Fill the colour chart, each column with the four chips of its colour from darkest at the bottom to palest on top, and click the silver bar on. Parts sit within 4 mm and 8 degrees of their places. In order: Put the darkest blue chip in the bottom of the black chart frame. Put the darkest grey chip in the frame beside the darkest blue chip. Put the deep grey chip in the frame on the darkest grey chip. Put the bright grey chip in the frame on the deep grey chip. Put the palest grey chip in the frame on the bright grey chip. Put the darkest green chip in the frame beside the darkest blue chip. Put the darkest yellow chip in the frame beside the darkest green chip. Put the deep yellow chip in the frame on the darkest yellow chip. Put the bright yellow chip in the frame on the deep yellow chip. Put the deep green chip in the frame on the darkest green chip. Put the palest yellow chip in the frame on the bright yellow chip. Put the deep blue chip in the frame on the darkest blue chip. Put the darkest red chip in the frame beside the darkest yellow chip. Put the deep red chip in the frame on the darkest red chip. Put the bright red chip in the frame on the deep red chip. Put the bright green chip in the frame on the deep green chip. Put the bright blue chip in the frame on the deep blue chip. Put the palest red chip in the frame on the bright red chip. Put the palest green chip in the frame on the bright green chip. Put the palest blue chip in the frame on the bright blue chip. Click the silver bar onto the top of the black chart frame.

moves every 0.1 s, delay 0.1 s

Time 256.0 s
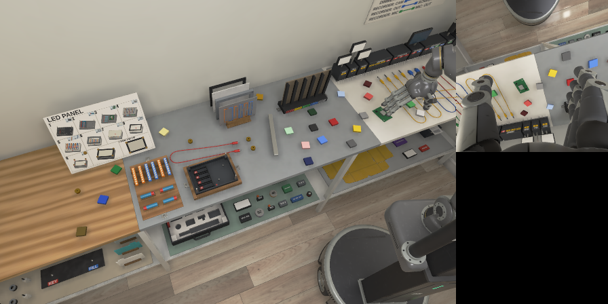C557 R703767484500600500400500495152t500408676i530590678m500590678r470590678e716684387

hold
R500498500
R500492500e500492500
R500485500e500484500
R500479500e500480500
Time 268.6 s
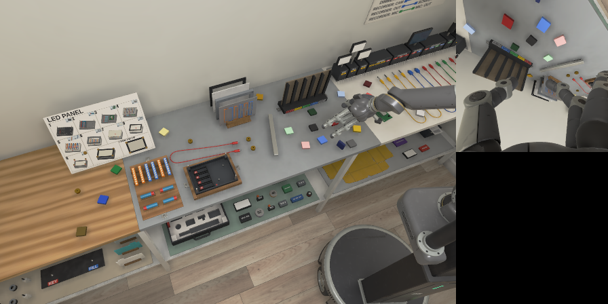C557 R628770477463580546439516423056t500460676i530623659m500538678r470623659e711655388

R515538500485509493500
R515538500486508492500
R514538500486508492500
R513539500486508492500
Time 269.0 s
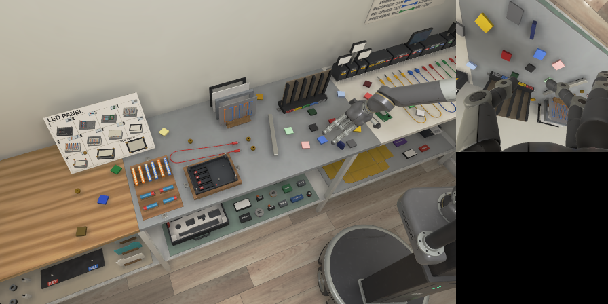C557 R636787477478593531431508428056t500460676i530623659m500538678r470623659e709660403

R513540500486508493500
R512539501486508493500
R509536501487508493500
R507532501489507494500
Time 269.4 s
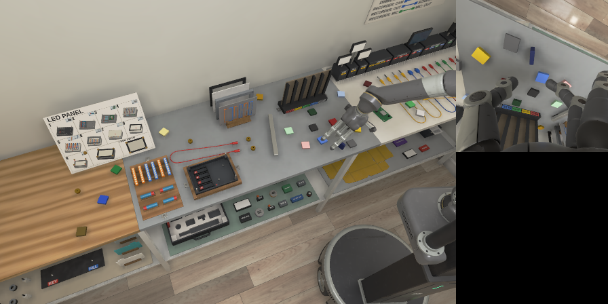C557 R641805477492599512423501437056t500460676i530623659m500538678r470623659e705670419

R504526500492505495500
R503520500494504496500
R501512500496502498500
R500507500
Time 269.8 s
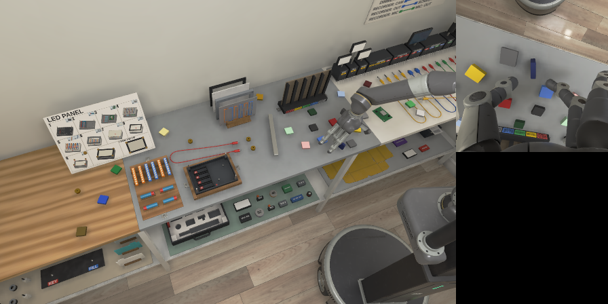C557 R643815477499600500418499443056t500460676i530623659m500538678r470623659e701679429

R500503500500501500500
hold
R500499500500500500500
hold
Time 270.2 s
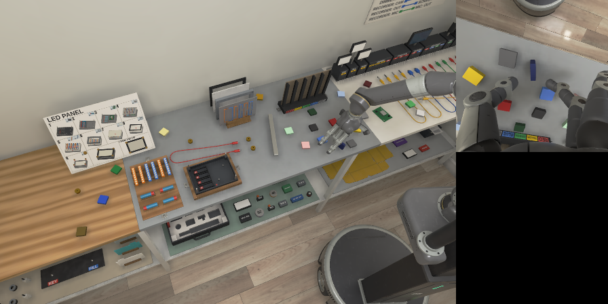C557 R643817477499600500418499443056t500460676i530623659m500538678r470623659e700681431

hold
hold
R500503498
R501505494
R501508492
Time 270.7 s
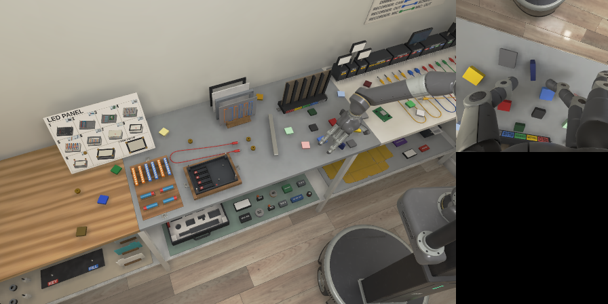C557 R643817477499600500418499443056t500460676i530623659m500538678r470623659e700681431

R500510491
R499511491
R498511492
R497508494
